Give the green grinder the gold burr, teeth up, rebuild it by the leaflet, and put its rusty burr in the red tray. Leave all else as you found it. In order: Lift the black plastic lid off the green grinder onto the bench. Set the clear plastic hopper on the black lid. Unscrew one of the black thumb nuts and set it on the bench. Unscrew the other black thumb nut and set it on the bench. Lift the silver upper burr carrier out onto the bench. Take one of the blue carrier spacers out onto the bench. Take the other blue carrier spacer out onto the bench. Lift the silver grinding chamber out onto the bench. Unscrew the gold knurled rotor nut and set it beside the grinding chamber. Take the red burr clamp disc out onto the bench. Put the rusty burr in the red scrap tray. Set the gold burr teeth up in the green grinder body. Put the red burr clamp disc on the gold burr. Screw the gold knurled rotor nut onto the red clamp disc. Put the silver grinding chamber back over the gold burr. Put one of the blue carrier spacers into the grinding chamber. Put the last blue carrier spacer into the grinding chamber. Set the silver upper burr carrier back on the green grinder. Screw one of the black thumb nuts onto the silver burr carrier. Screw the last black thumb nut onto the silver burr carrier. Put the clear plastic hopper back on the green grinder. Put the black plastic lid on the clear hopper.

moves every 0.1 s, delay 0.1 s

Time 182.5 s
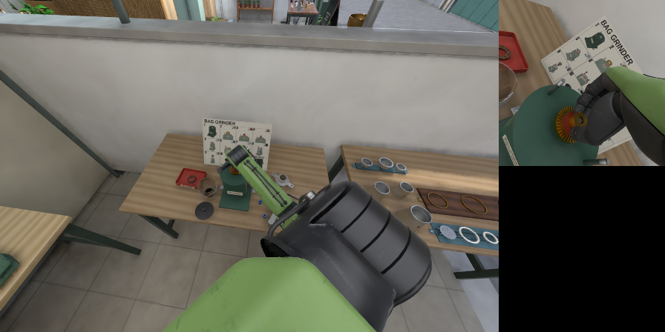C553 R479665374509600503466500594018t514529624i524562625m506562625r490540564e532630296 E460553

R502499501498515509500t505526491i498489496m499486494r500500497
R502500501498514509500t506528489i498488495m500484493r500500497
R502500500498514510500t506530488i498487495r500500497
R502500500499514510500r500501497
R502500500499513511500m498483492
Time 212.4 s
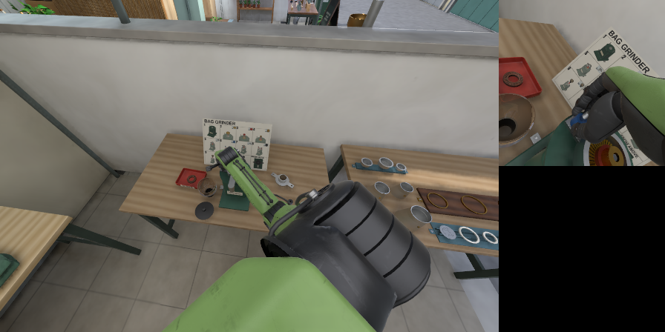C553 R463669376497600502464497593013t515532624i524558626m506560625r489542556e521630296 E460553

R500497499t500501500i500499500m500499500
R500489500t500494500i500509500m500506500r500499502
R500481500500501500500t500493500i500511500m500508500r500499505
R500474500t500493500m500508500r501499505
R501473498500502500500t500496500r501499506
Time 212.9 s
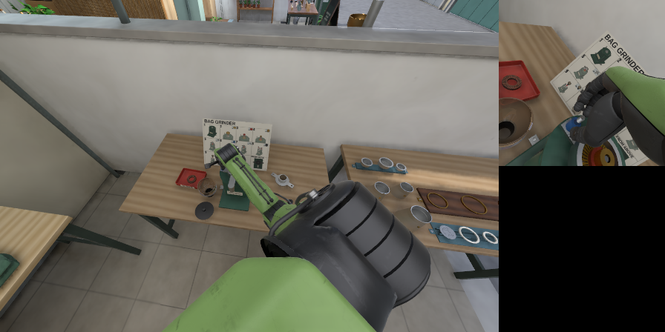C553 R463661376497600503465496594030t515525624i524570626m506569625r490541561e521630298 E460553

R508479493500503500500r500499505
R517487486499503499500
R528496476499505499500
R537502469500506500500
R541506465500506500500
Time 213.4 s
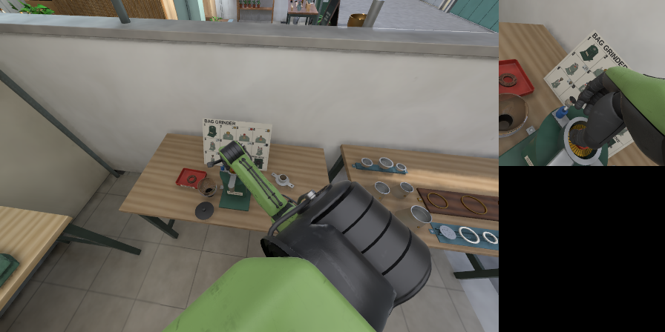C553 R475656366498600503473497596033t515523624i524571626m506570625r490540566e532632292 E460553

R542508465499506499500
R542514468499506499500
R540521472499505499500
R537531479
R533539486
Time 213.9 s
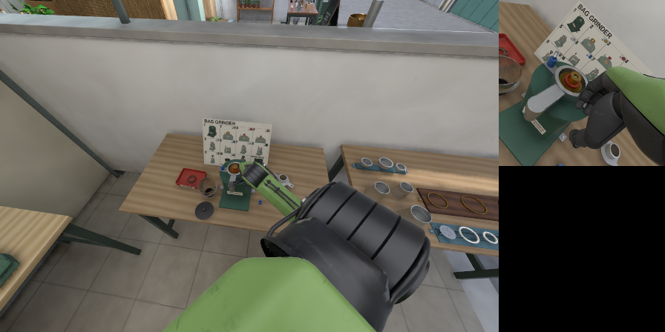C553 R496665351499600502481498598033t515523624i524571626m506570625r490540566e558629279 E460553

R527546493499499500500
R521549500499498500500
R518551504500497499500
R516552505500497499500
R516551506500498500500
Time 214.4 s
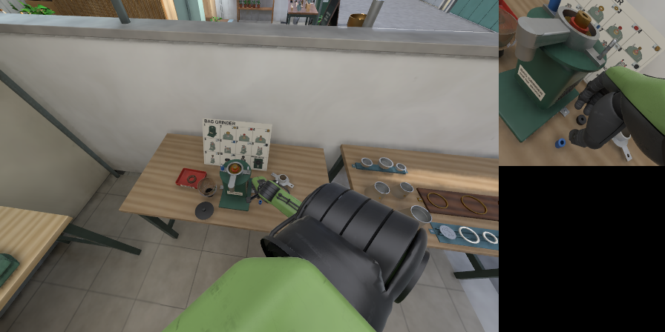C553 R508692350500600500478499597033t515523624i524571626m506570625r490540566e564627273 E460553

R515548506500499500500
R510539504500499499500
R505527502500498499500
R502514501
hold
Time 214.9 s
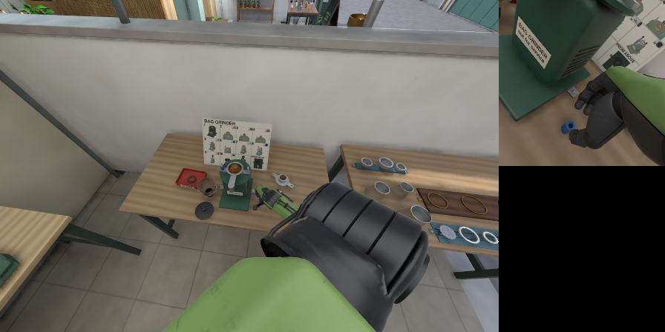C553 R513710351500600500475500597033t515523624i524571626m506570625r490540566e558629274 E460553

hold
hold
R499508501500499500500
R499517501t500504500i499494500m501496500
R499520500500499500500t500505500m501495500
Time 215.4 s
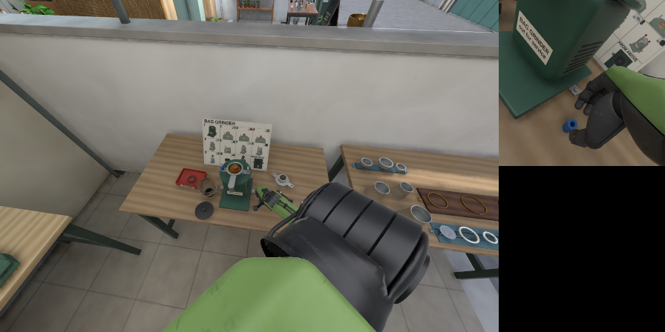C553 R512714352500600500474500597031t515524624i524570626m506569625r490540566e556630275 E460553

R500517500500499500500i500493500m500495500
R500509500t500504500i500494500m500495500
Rt500503500i500494500m500495500
Rt500504501i500493500m500495500
Rt500504501m500495500
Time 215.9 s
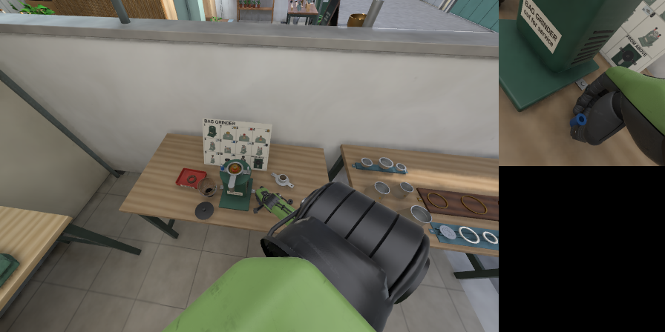C553 R512718352500600500473500596015t515530624i524559626m506561625r490540566e553631276 E460553

Rt500505500m500495500
Rt500504499i500497499m500498499
Rt501510497i499494498m500496498r500500499
Rt502516494i498491496m499493496r500500497
Rt502518493i498491496m499492496
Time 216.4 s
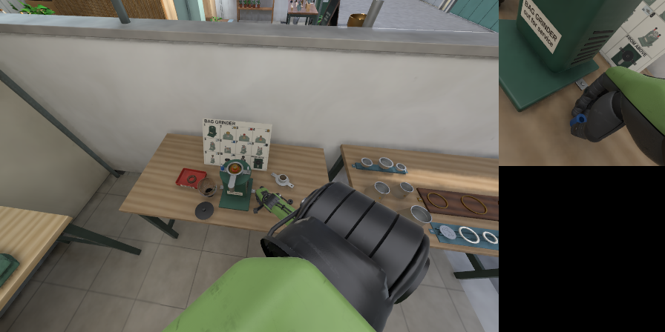C553 R512718351500600500473500596009t515533624i524556626m506559625r490540564e553631276 E460553

R500500500t502518494i498490497m499491496r500500497
R500498500r500500497
R499488501500501500500t501517495
R498475502500502500500r500501497
R496461505500503500500
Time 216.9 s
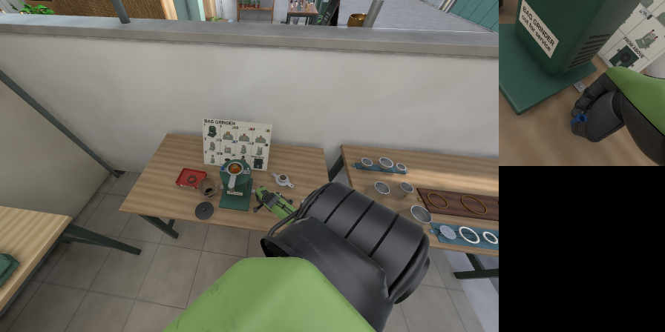C553 R512713352500600500475500597008t515534624i525555626m506558625r490540560e556630275 E460553

R493452508500505500500t502517494i497491496r500501497
R491448510500507500500
R489447511500508500500
R489448511500509500500r500501499
R489448512500510500500
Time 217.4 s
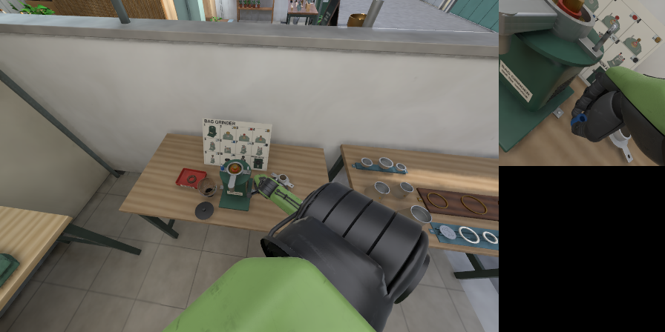C553 R507685357500600501488499599008t515534624i524555626m506558625r490542557e562627280 E460553

R490448511500511500500
R490447511500511500500
R489451513500511499500
R486456516500509499500
R482468520
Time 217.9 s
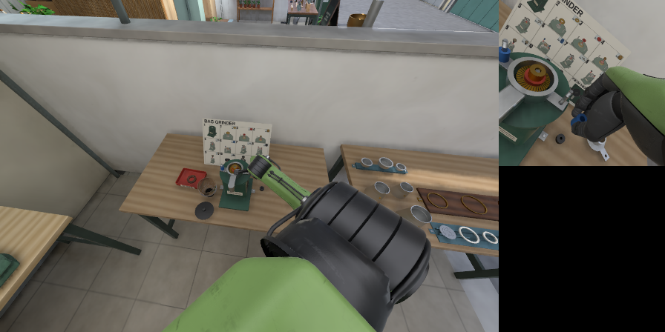C553 R501659365500600501507499600008t515534624i524555626m506558625r490542556e555626292 E460553

R480481522500499499500
R485497517500497499500
R492508510500496500500
R497508504
hold
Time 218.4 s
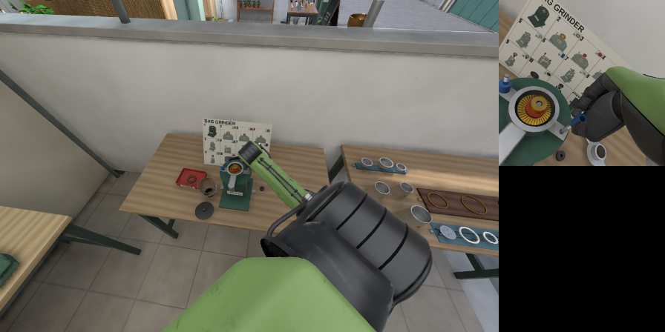C553 R495656372501600501503499600008t515534624i524555626m506558625r490542556e547627297 E460553

hold
hold
hold
R500501499
R501502498501498500500
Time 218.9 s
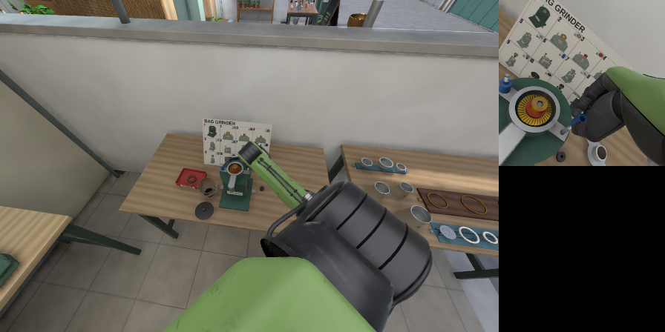C553 R495657372501600501503499600008t515534624i524555626m506558625r490542556e547627297 E460553

R500503499
R500504500
R500506500500499500500
R500506499
R500506499500499500500
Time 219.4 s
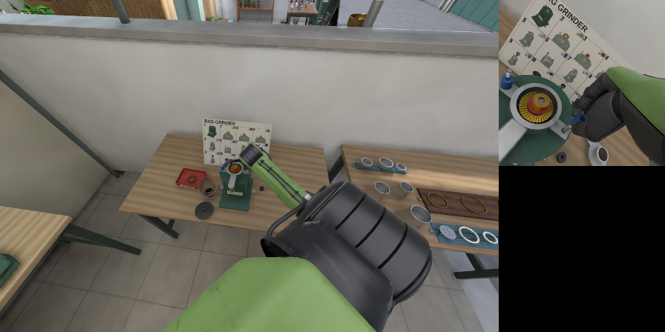C553 R495659372501600502501498600008t515534624i524555626m506558625r490542556e548627296 E460553

R500506500500498500500
R500506500
R500505500500499500500t501516494i498490496r500501499
R500505500500499500500
R500506500500499500500
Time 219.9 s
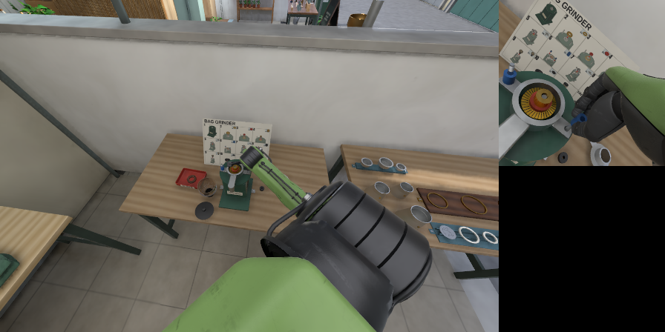C553 R495662372501600502498498600008t514534624i524555625m506558625r490543556e548628295 E460553

R500506500500499500500
R500506499500499500500
R500506499500499500500
R500506500500499500500
R500506500500499500500
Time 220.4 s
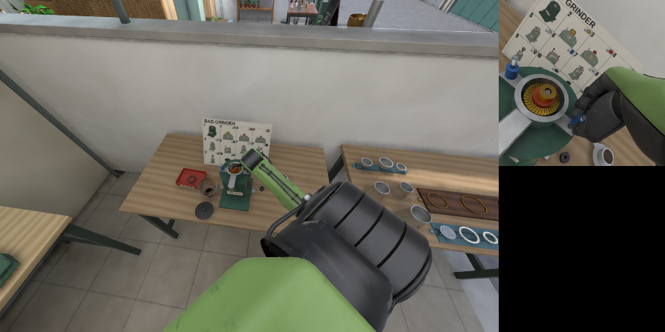C553 R495666372501600502496498600007t514534624i525555625m506558625r490543555e548628294 E460553

R500505500500499500500
R500505500500499500500
R500506499500499500500
R500506499500499500500
R500505500500499500500
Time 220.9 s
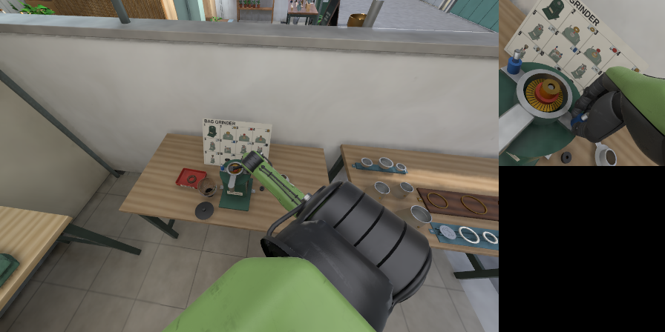C553 R495669372501600502494498600007t514534624i525555625m506558625r490543555e548628293 E460553

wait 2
Rt502514496i497492497m500492497
R500500500t501506499i499497499m500497499
Rt500499500i500501500m500501500
Rt500498500i501502500m500502500
R500499500t500497500i500503500m500503500
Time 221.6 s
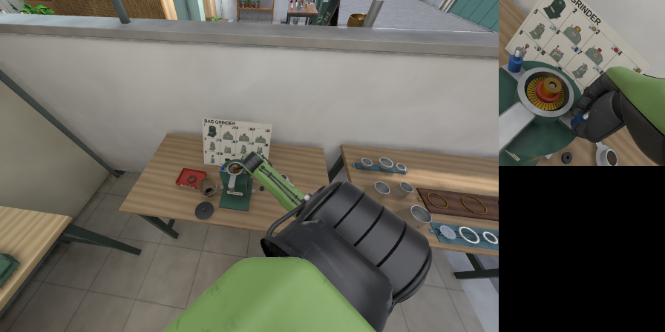C553 R495669372501600502494498600011t514532624i525556626m506560625r490543555e548628293 E460553

R500497500t500501500i500499500m500499500
R500489500500502500500t500498500i500502500m500503500
R499481500500504500500t500490500i500514500m500511500r500498504
R499476500500505500500t501481500i499524499m500520500r500499505
R501475500500505500500t501477500i499527500m500523500r500499505
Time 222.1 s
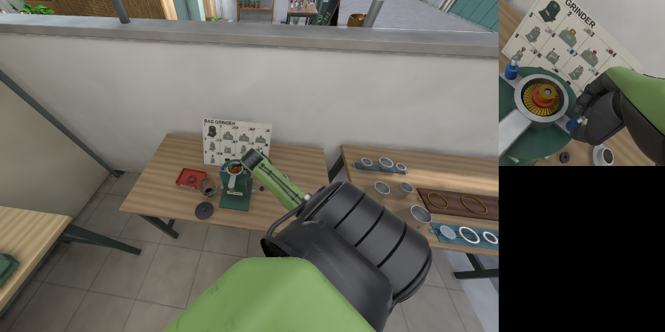C553 R495662372501600501499499600035t514522625i525571626m506572626r490542559e548628295 E460553

R507482502500507500500t501485500i499517500r500499506
R515494505500509500500m501507500
R525510508500511500500r500499504
R535522511499514500500
R540528513499515500500
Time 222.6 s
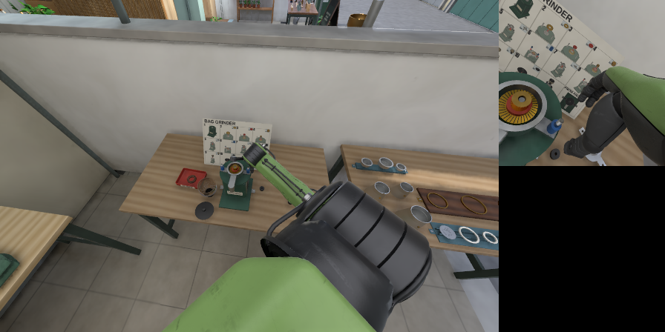C553 R506662375501600501518499598066t515507625i524587626m507587626r490540566e554625298 E460553

R542529514500516500500
R542530514500515500500
R541530513500514500500
R540532512500513500500
R539533512500511500500
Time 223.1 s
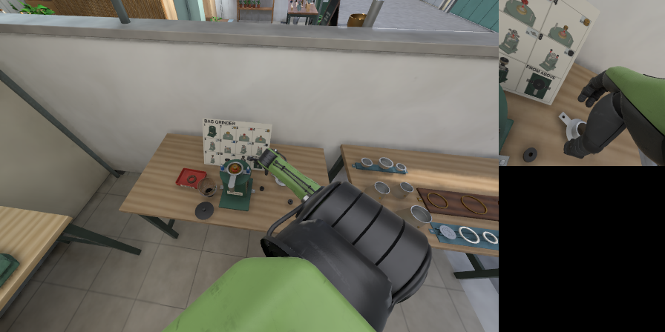C553 R527679381501600500544500590066t515507625i524587626m507587626r490540566e560621299 E460553

R538535513500508499500
R537535513500505499500
R534536511
R531534509500499500500
R520528505500496500500
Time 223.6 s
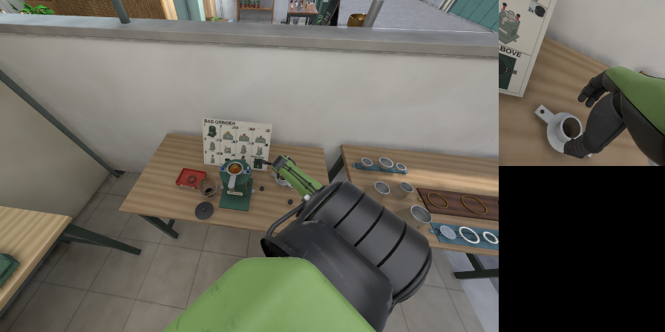C553 R546699387501600499551500586066t515507625i524587626m507587626r490540566e557621302 E460553

R509519503500494500500
R503509501500495500500
R501502500
hold
hold
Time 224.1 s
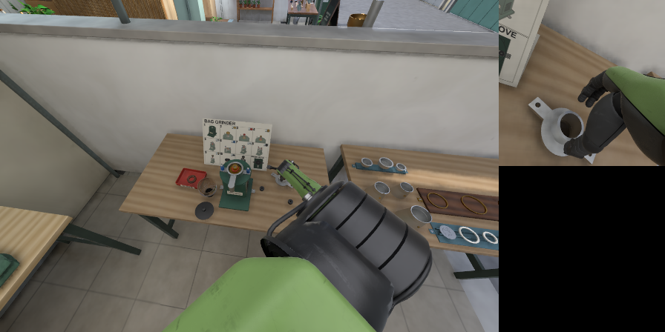C553 R549705388501600499545500589066t515507625i524587626m507587626r490540566e555621303 E460553

hold
R499499500500500500500
R499502500500499500500
R499507500500496500500
R499512500500494500500
R499516500500493500500
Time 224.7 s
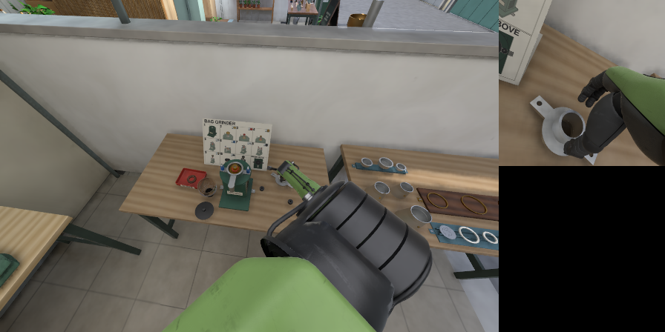C553 R548707388501600499541500591066t515507625i524587626m507587626r490540566e553621304 E460553

R500517499500493500500t500507500i500493500m500491500
R500514500501494500500t500511500i500489500m500488500
R500509500t500510500i500489500m500488500
R500504500500499500500t500510500i500488500m500487500
Rt500498500i500494500m500499500
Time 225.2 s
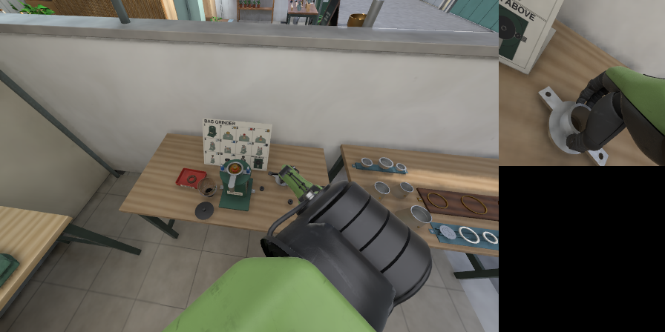C553 R548714388501600500533500594044t515516625i524575626m507575626r490540566e549622306 E460553

Rt500509498i499497499m499495497r500500499
Rt501522495i499494498m499491496r500500497
Rt502529492i499490497m499487495
Rt502527494i499489498r500500497
Rt502528493i499486497m500483495r500500497
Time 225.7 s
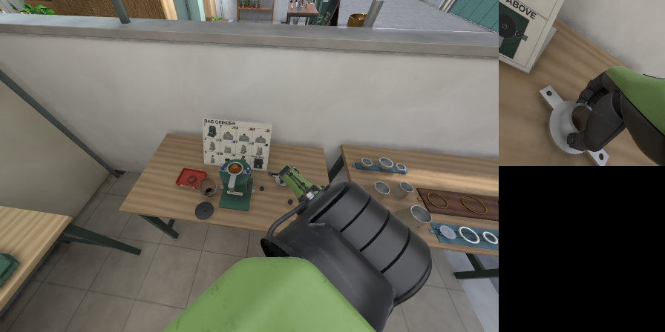C553 R548714388501600499533500595042t516518624i524574625m506575625r490540563e549622306 E460553

Rt501528493
R500499500r500501497
Rt501525494i498488498m500486496
Rt500520496i499491498m500488497r500501497
hold
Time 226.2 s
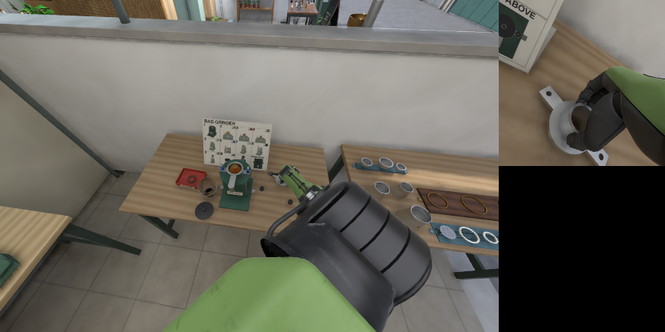C553 R548714388501600499533500594042t516517624i524573625m506574625r490542558e549622306 E460553

Rr500501498
Rt500521496
hold
hold
R498487500500503500500
R494475500500506500500
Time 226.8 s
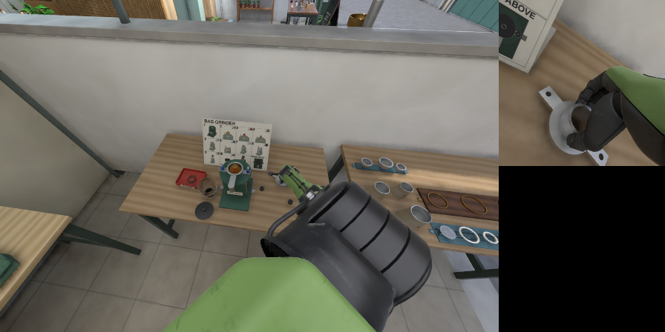C553 R548712388502600499535500594042t515517624i524573625m506574626r490542556e551622305 E460553

R484465501501506500500t501523495r500501499
R473459501500505500500t502526494i498489498m499486496
R467456501t502528493i498489498m499484495
R465458501500501500500t502529492m500483494
R465458502
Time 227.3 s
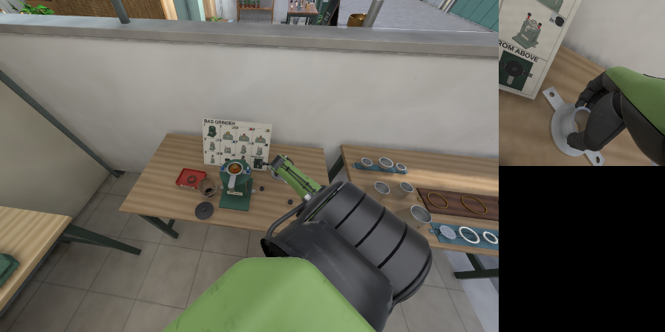C553 R535691388502600500541499591039t515518624i523570625m506575626r490543555e556621302 E460553

R465457502500499500500
R464458502499497500500
R464458502499496500500
R464458501500494500500
R464459500500492500500
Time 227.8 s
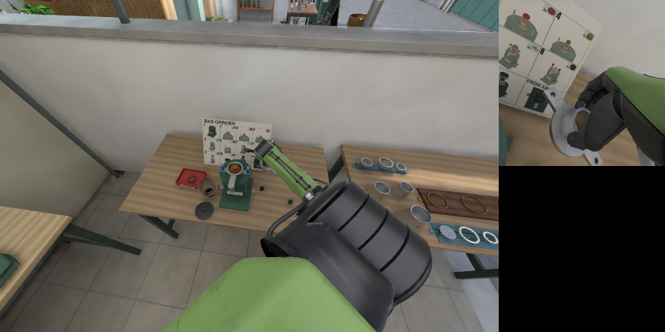C553 R517668390502600500536499593039t515519624i524570625m506575626r490543555e551621306 E460553

R462461497499489499500
R460466492499487499500
R459474486500484500500
R460481481500482500500
R461487478500481500500
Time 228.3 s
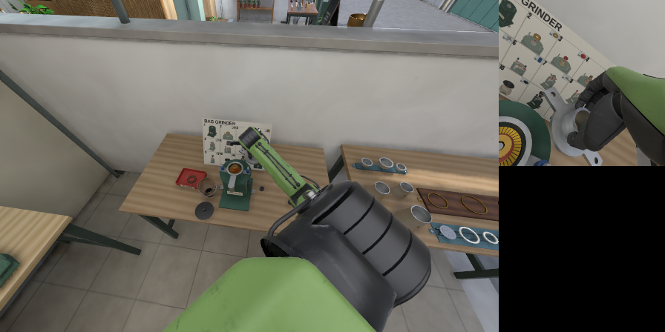C553 R496652385503600500511499599039t515519624i524570625m506575626r490543555e541623307 E460553

R463492477500481500500
R466496478500483500500
R470499481500485500500
R479505487500489500500
R488511492500493500500
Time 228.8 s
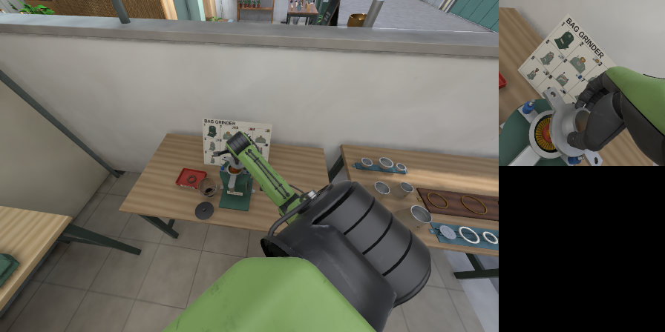C553 R480651375503600502481499598039t516519624i524570625m506575626r490543555e532628301 E460553

R495509496
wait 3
Rt501527493m500481494
hold
R499500499
hold
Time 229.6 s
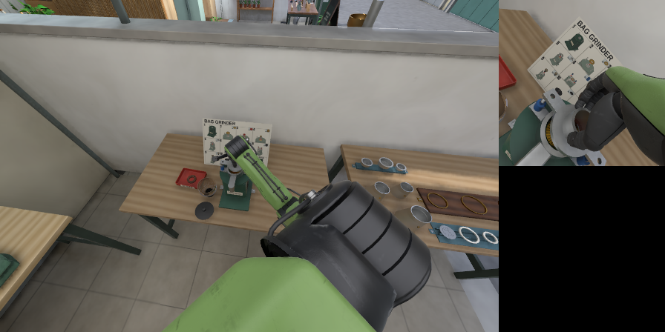C553 R479653374503600501479499598039t515519624i524570625m506575626r490543555e532629299 E460553

R500500499500500500500
hold
hold
R498499499501498500500
R496499499501497500500
R495497498500497500500
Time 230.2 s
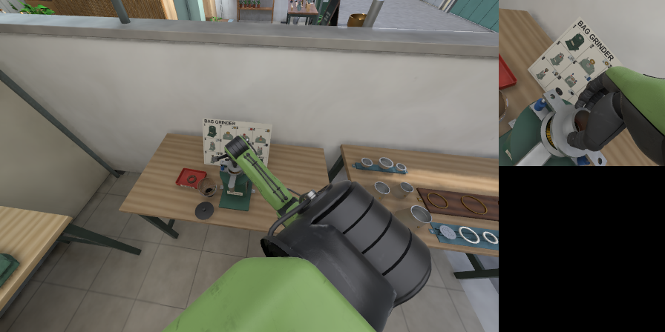C553 R478654374503600502477499597039t515519624i524570625m506575626r490543555e531629299 E460553

R495495498500498500500
R497496499
hold
hold
R499499501499500499500
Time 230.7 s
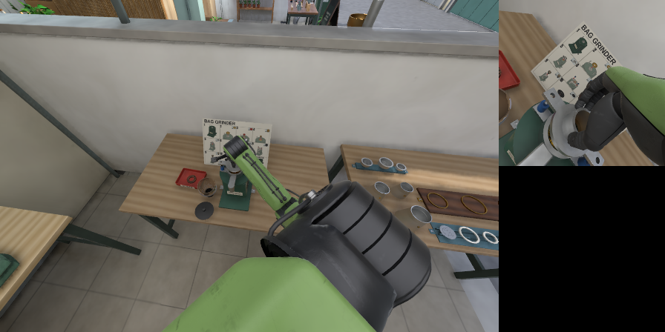C553 R477653374504600502475499597039t515519624i524570625m507575626r490543555e530629299 E460553

R498499502498500498500
R498501502497500498500
R499503500
R501505499
R501505499
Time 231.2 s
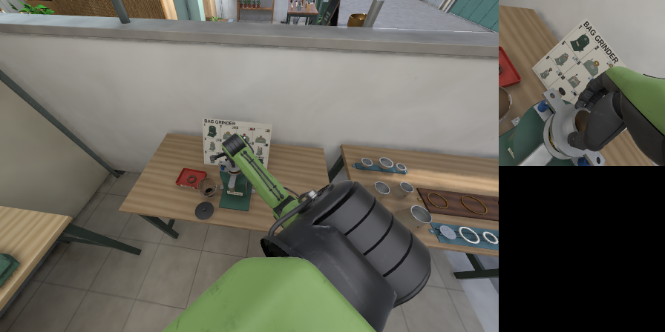C553 R477654374506600499475503597039t515519624i524570625m507575626r490543555e529629300 E460553

R500505500
R500505500
R500505500
R500505500
R500505499
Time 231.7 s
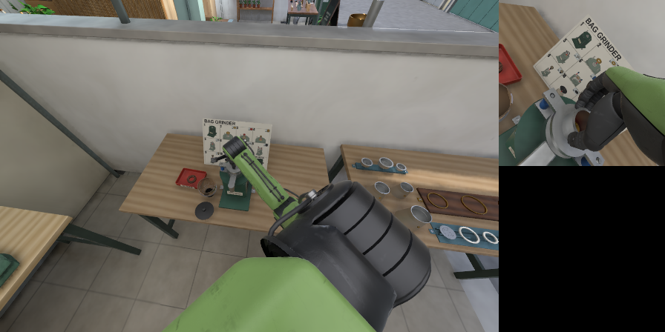C553 R477657374506600499475503597039t515519624i524570625m507575626r490543555e529629299 E460553

R500505499500500501500
R499503500
hold
hold
hold
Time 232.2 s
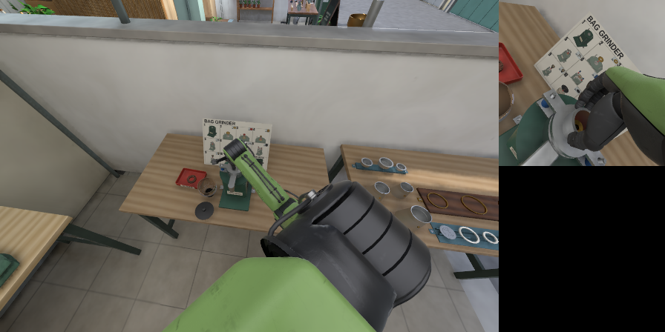C553 R477659374505600499475502597039t515519624i524570625m507575626r490543555e529629299 E460553

R500500500t501514497i499496499m500490497
Rt499500500i500499500m500499500
R500499499t500499500i500502500m500501500
Rt500498500i500503500m500503500
R500498500t500498500i500504500m500504500
R500497500t500494499i500509500m500507499r500499502
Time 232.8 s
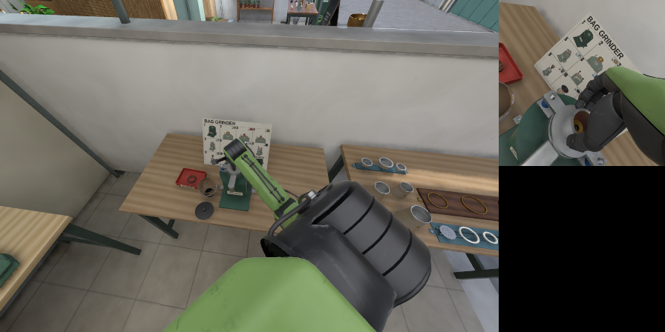C553 R477659374505600499475502597045t515515624i524572625m506578626r490543555e529629299 E460553

R500494500499501500500t500490499i500512500m500508499r500499505
R500489500t500494500m500505499r500499505
R500484500500502500500m500502500r500499505
R503483500500503500500t500506500i500495500m500495500r500498506
R512488500500506500500t500507500m500490500
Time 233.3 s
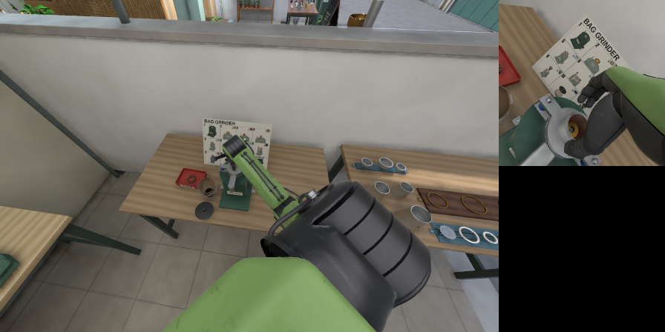C553 R477653374505600498478503597063t515507624i524585625m507585625r490542562e529628301 E460553

R522496500500510501500t500506500i500495500m500495500
R533507499500515501500t500505500i500495500m500495500
R542514499500518501500t500504500
R545520500500518501500t500499500i500500501m499500500
R544526500501517500500t500507500i500497500m500497500
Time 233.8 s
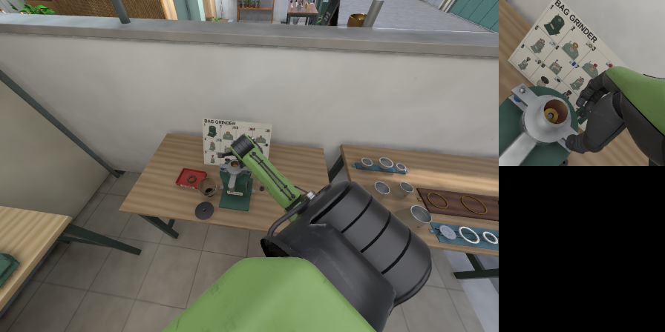C553 R493655374503600498502502600045t515516624i524576625m506576625r490540566e544627300 E460553

R539534500501512500500t500502500i500499500m500499500
R533541500501506501500t500509499i499494499m500495499r500500499
R524548500501499501500t500499500i500501500m500501500r500500501
R517552500501493500500r500500501
R512553499501491500500
